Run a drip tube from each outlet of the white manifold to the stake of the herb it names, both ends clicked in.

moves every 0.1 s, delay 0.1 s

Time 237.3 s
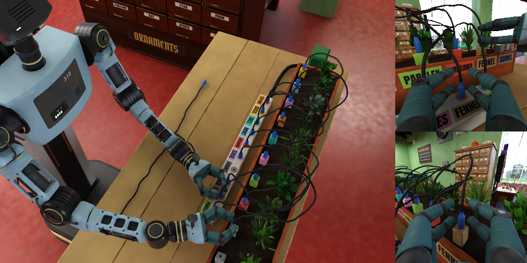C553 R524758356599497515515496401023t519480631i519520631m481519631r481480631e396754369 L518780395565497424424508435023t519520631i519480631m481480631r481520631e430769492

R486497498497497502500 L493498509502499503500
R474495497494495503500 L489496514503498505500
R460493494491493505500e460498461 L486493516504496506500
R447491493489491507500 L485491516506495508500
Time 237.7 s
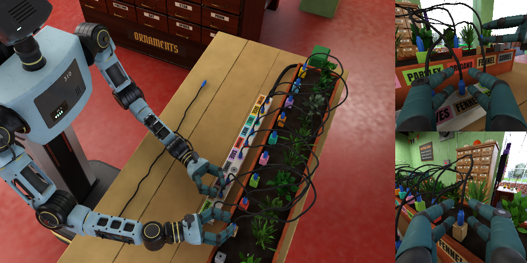C553 R521757355598500517517493402023t519480631i519520631m481519631r481480631e392755364 L516780397566500425425507434023t519520631i519480631m481480631r481520631e428770495

R438490492488489508500 L487490514507495509500
R433490492487488509500 L489490512508495510500e497501512
R435491494486487509500 L492489513508494511500e500500510
R439493496485487510500 L493489517508494511500
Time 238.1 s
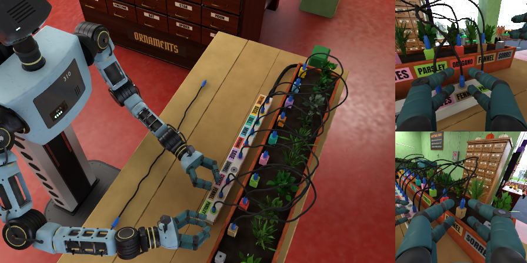C553 R504755352596509525527484405023t519480631i519520631m481519631r481480631e373751348 L512777402569511428428505431023t519520631i519480631m481480631r481520631e424771500

R448497500484486510500 L494489525508493512500
R459501504484486510500 L495488534509493512500
R469506508484485511500 L497488541509493513500
R475509510483485511500 L498489546509493513500
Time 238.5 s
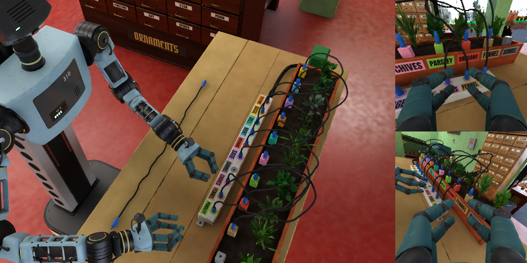C553 R483754351589528537545470416023t519480631i519520631m481519631r481480631e358743339 L510774410571530437433502426023t519520631i519480631m481480631r481520631e424771505

R478510511483485511500 L498489549510494513500e508496524
R479511511483486511500 L498489550510494513500e510494524
R480510511484487511500 L498490550511496512500
R481510512486489512500 L499493549512500510500
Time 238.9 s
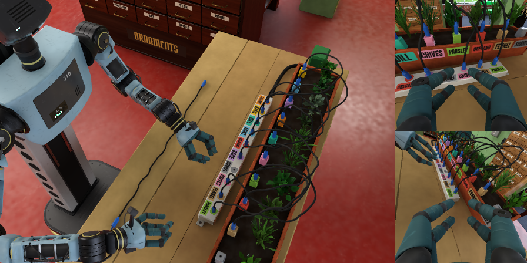C553 R474758354577546544562461432023t519480631i519520631m481519631r481480631e356738336 L508770426570547446439500421023t519520631i519480631m481480631r481520631e426770513

R481510512488493512500 L499497548513506508500
R481509512490496512500 L500500548514512506500
R481509511491498512500 L500502548515516505500
R481508511492499512500 L500504548515518504500
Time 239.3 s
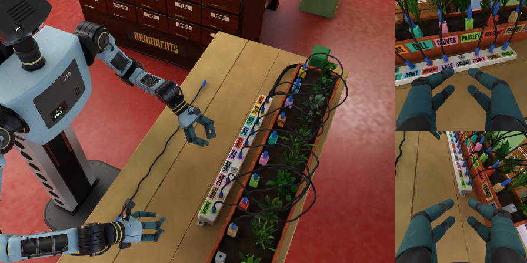C553 R467762358565563542574461445023t519480631i519520631m481519631r481480631e355734334 L508769443562562451435505424023t519520631i519480631m481480631r481520631e430766524

R481509511492499512500 L500504547515519504500e512470545
R482508511493499512500 L500504546515520504500
R482509511493499512500 L500504546515520504500
R482509511492500512500 L500504546515519504500
